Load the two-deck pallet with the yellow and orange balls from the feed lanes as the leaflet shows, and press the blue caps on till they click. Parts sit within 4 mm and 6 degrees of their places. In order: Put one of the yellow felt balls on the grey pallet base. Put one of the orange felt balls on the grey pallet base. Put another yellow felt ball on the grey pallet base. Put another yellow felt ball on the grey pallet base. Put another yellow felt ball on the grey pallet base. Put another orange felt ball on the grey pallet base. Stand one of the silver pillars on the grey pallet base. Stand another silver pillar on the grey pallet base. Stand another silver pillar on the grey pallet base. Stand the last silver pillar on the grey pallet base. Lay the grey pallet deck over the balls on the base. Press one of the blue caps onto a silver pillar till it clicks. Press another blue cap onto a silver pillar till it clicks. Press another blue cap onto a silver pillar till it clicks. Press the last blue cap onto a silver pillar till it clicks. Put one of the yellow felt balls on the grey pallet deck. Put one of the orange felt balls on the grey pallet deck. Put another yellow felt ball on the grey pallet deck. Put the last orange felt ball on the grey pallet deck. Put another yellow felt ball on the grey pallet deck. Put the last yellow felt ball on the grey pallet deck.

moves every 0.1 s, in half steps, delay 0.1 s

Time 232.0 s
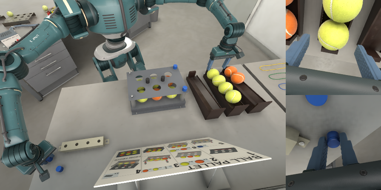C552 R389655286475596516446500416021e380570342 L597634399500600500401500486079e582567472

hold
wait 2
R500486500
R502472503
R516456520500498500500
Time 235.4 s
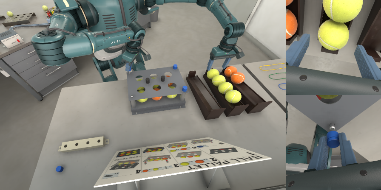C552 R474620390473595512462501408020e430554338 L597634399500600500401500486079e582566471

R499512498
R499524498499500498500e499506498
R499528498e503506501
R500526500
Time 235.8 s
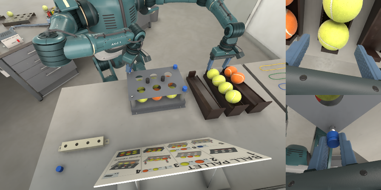C552 R474622390473596512462501408020e430555338 L597634399500600500401500486079e582566472

R500528500
R500526500
R500524500
R500530500
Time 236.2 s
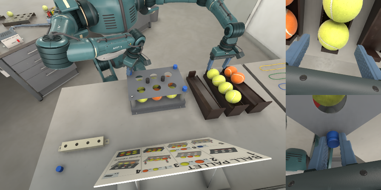C552 R474627390473596512462500408020e431557338 L597634399500600500401500486079e582566471

R499532498
hold
hold
R497524499
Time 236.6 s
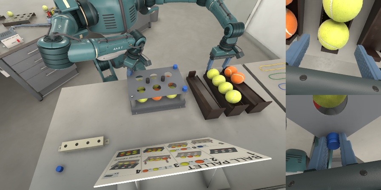C552 R475628390473596511462500407021e431558338 L597634400500600500401500486079e582566471

R497522499
R497514499
R497508499
R497502499
R497498499
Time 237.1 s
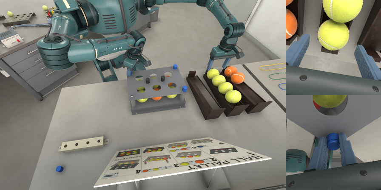C552 R475628390473596512462501408020e431558338 L597634399500600500401500486079e582566471

R497496499500500500500
hold
R500496500
hold
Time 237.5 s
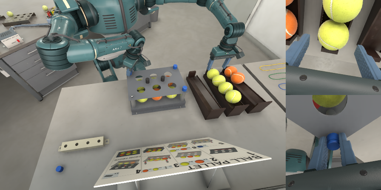C552 R474628390474596512462501408020e430558338 L597634399500600500401500486079e582566472

hold
hold
R500498500500500500513
hold
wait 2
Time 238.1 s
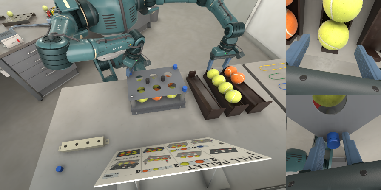C552 R474627390474596512462501408033e431557338 L597634399500600500401500486079e582566472

R500498500
R500488500
R499474498
R493460490
R483452475500498500510
